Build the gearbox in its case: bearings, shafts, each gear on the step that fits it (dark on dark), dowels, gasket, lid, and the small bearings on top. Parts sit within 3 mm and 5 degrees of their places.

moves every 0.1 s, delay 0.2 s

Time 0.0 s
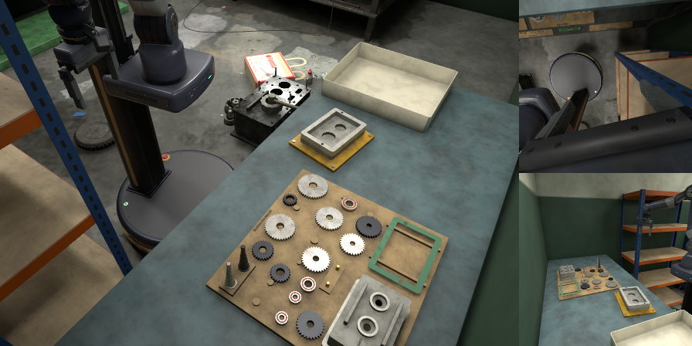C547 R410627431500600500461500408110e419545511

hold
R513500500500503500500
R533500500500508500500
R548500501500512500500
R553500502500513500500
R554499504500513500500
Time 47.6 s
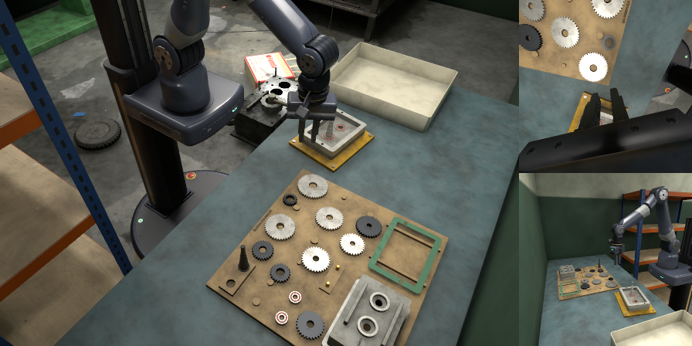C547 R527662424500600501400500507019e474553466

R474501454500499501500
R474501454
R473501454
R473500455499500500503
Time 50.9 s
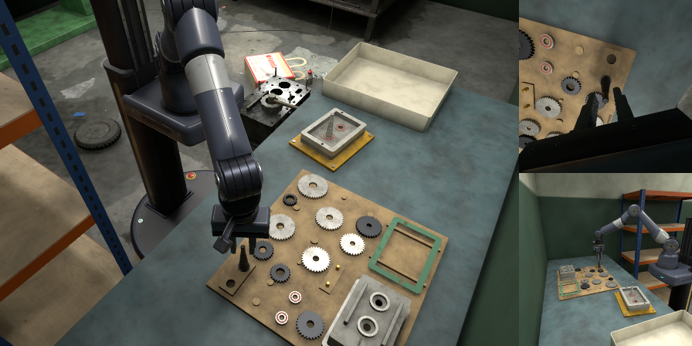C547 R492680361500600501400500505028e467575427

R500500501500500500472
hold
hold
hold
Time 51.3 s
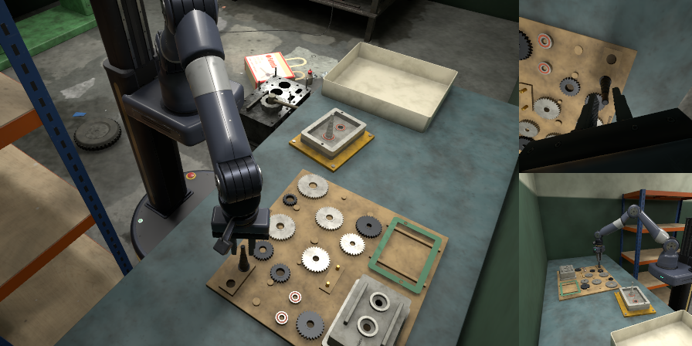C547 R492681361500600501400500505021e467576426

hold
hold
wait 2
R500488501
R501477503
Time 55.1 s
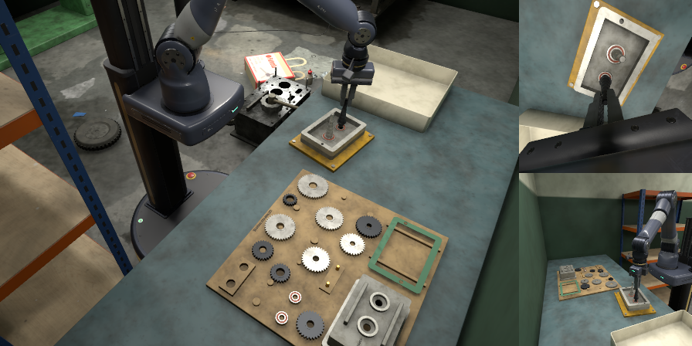C547 R563672481499600500400499507009e498561487

R499498499
R499498498
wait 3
R499500500
R498503500
R498505500
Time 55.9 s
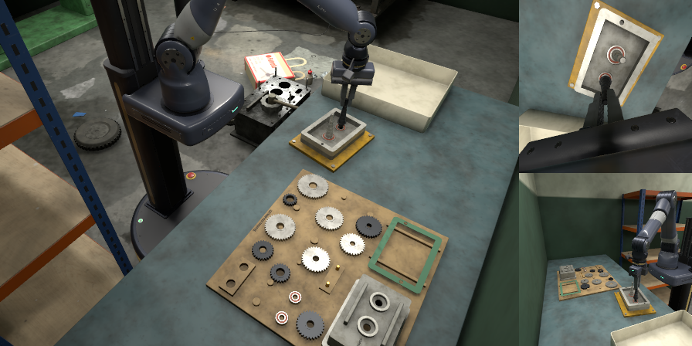C547 R563672480499600500400499507009e498561487

R499505500
R499504499
R499504499
R499504500
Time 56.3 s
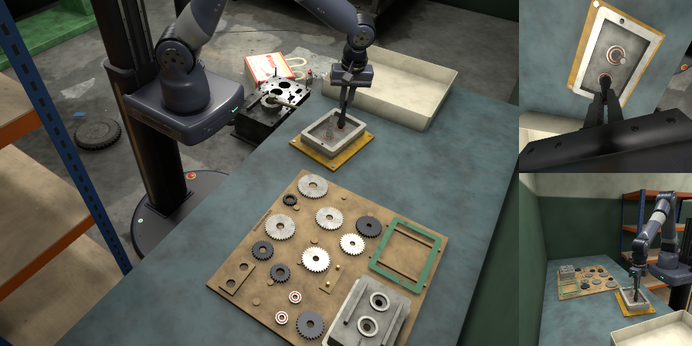C547 R563674480499600500400499507009e499562487

R499505500
R499504500
hold
hold
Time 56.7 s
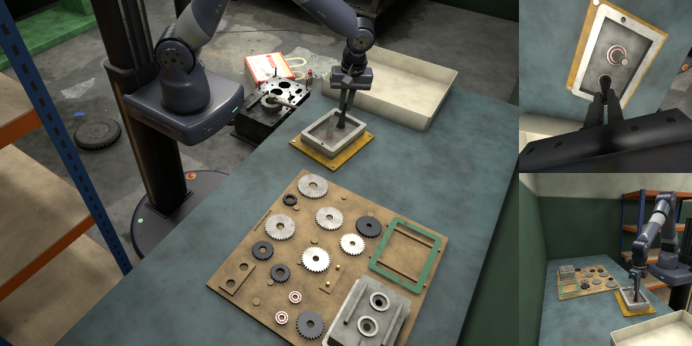C547 R563676480499600500400499507009e500563486

R499499499500501500510
R499499499500501500507
hold
hold
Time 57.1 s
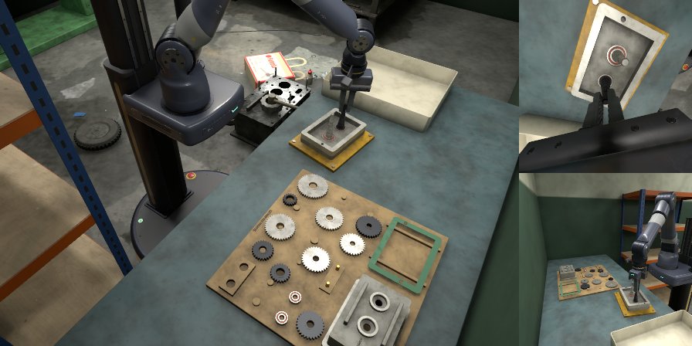C547 R563677480499600500400499508016e500563486

R498497500
R498488499
R496477496
R488474482500499500500
R479478468500499500506
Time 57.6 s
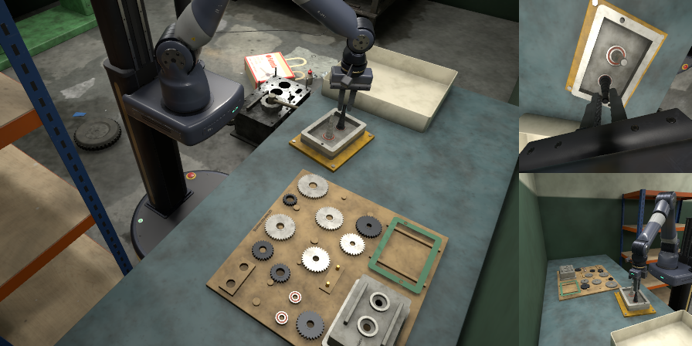C547 R563675480499600500400499508016e499562486

R473490458
R471501454500499500507
R470509453
R470512455500500500505
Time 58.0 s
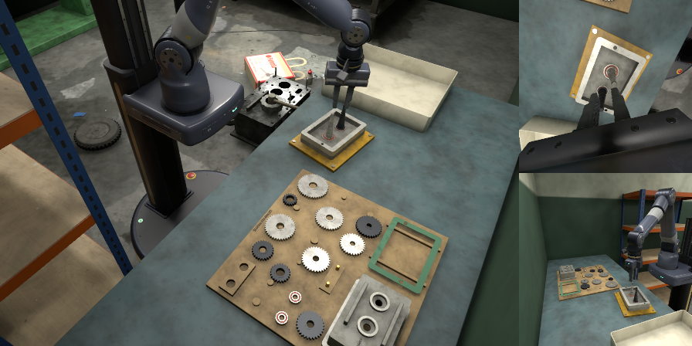C547 R554667466499600500400499507026e489556480

R471514455500500500500
R471515454500499500505
R471514455
R471514456499499500505
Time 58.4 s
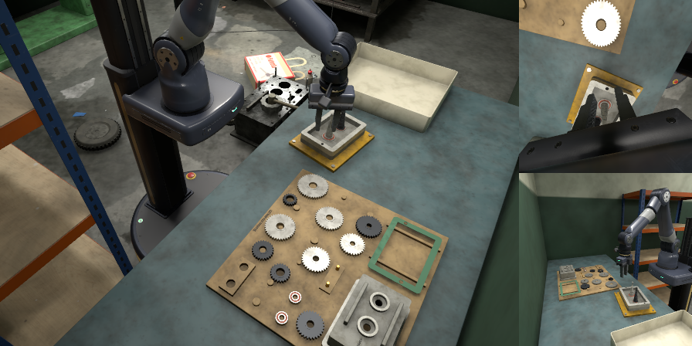C547 R544672448500600501400499507032e487556473

R471516456
R471518455499500500504
R473520457
R475523461500499500503
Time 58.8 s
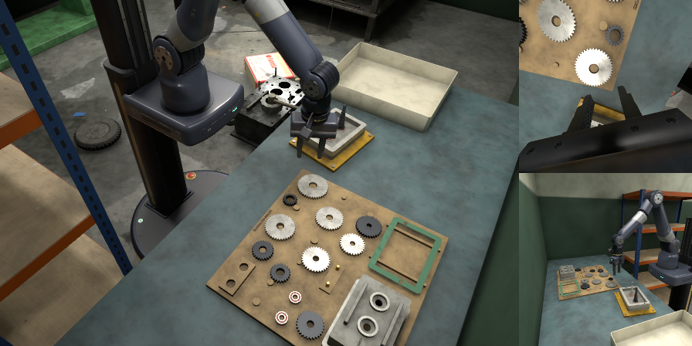C547 R531679429500600501400500505042e485558462

R482524473
R489523484
R496513494
R499504498
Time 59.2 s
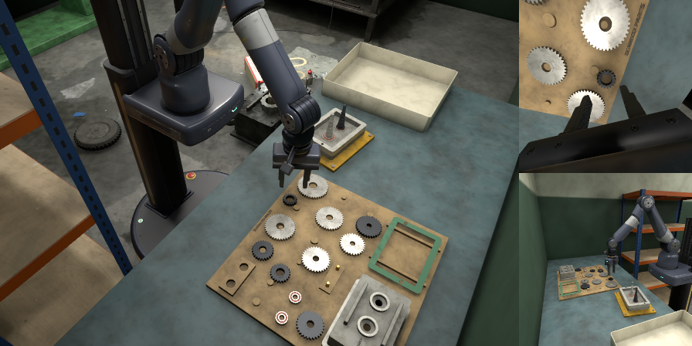C547 R521690412500600502400500504049e485565449

R499500500499500500500
hold
hold
hold
